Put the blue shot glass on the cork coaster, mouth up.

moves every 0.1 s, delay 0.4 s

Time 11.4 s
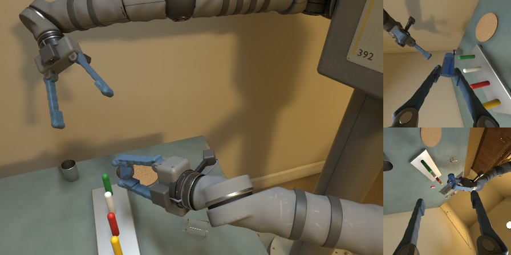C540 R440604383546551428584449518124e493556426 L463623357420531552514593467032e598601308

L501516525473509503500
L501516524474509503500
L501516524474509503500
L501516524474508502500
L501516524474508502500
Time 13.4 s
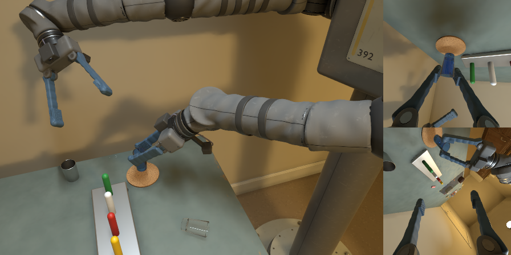C540 R440604384546551427585450517124e492557427 L464644389429569517478500403032e574573331

L500505500
L501510500501500501500
L501515500
L501515500
L501513500
L500510500
hold
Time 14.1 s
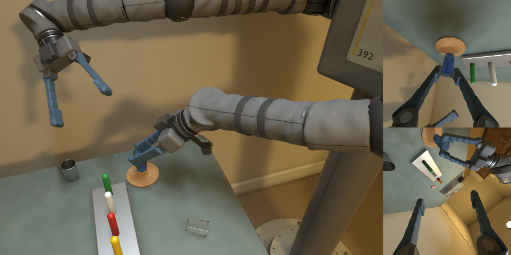C540 R440604384546551427585450517124e492557427 L464645390430569517477500403032e574574332

L500503500
hold
hold
L500500500500500500526
hold
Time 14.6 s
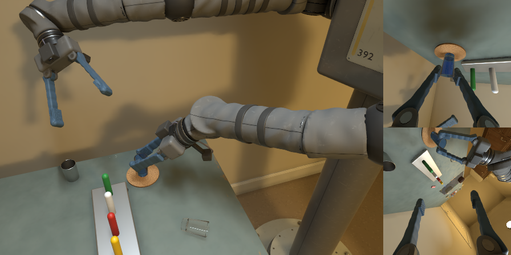C540 R440604384546551427585450517124e492557427 L464650390429568517477500403032e574577332

L500500500
hold
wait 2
L501499500500500500540
L503492499500500500540
L507483498500500500540
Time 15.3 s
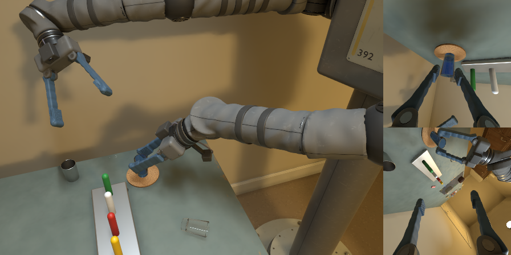C540 R440604384546551427585450517124e492557427 L464650390429568517477500403053e574577332

L514466496500500500526
L521451495
L526439493
L528435494
L525443494
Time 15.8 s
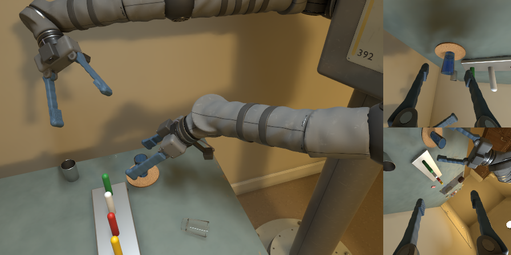C540 R440604384546551427585450517124e492557428 L465648389429568517477501403098e574576331

L520455496e510468480
L512471497
R499500500
hold
L501498500
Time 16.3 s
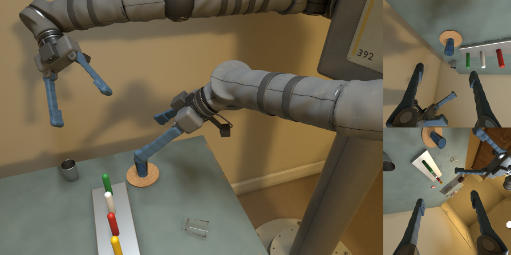C540 R440604384546551427585450518124e492557428 L475626387429568517477500403124e578560320

R500500500
hold
hold
hold
hold
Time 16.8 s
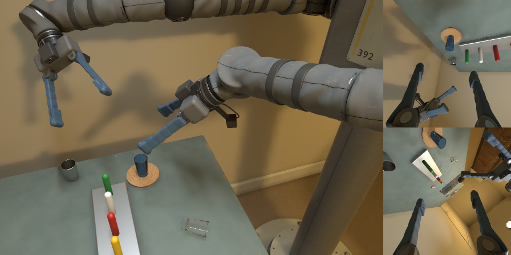C540 R440604384546551427585450518124e492557428 L477621387429568517477500403124e579555317

hold
hold
hold
hold
hold
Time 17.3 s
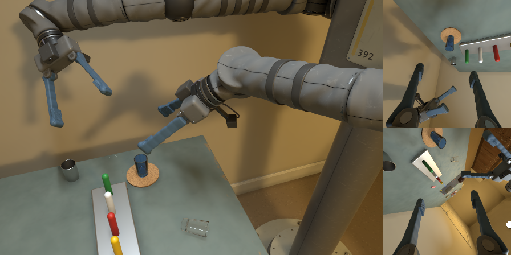C540 R440604384546551427585450517124e492557428 L477621386429568517477500403124e579555317

hold
hold
hold
hold
hold
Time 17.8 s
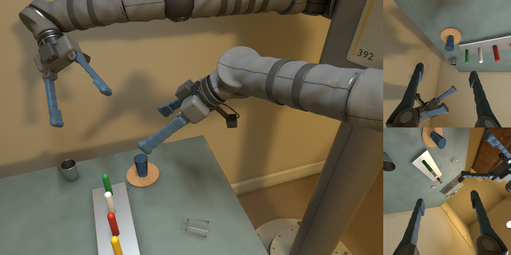C540 R440604384546551427585450517124e492557428 L477621386429568517477500403124e579555317

done
